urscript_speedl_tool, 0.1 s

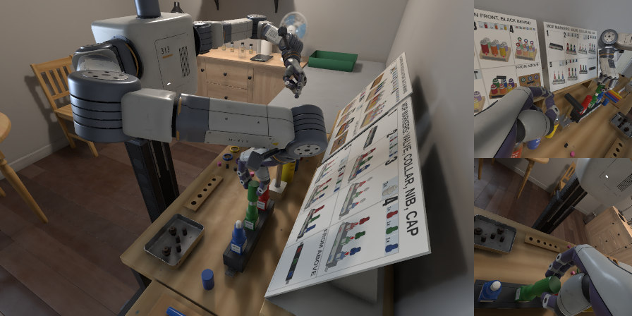R 38 407 428, 0 100 -1, -64 1 77, 21, tips 15 27 124, 23 63 125, 7 63 125, -10 42 56, -22 42 51. L 159 317 805, -56 64 -52, -68 0 74, 0, tips 33 -78 95, 28 -110 121, 5 -40 64, -9 -38 59, -22 -37 55. Base. Camera 601, 0 60 80, 100 1 0

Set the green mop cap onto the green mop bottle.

speedl(in_tool([0.000, 0.006, 0.033, 0.07, -0.03, -0.14]), a=5) # right
rq_move(239) # right
set_thumb([0.000, 0.000, 0.000]) # right
set_index([0.000, 0.000, 0.000]) # right
set_middle([0.000, 0.000, 0.000]) # right
set_ring([0.000, 0.000, 0.000]) # right
set_little([0.000, 0.000, 0.000]) # right
speedl(in_tool([0.000, 0.000, 0.000, 0.00, 0.00, 0.00]), a=5) # left
rq_move(255) # left
set_thumb([0.000, 0.000, 0.000]) # left
set_index([0.000, 0.000, 0.000]) # left
set_middle([0.000, 0.000, 0.000]) # left
set_ring([0.000, 0.000, 0.000]) # left
set_little([0.000, 0.000, 0.000]) # left
set_base([0.000, 0.000, 0.00])
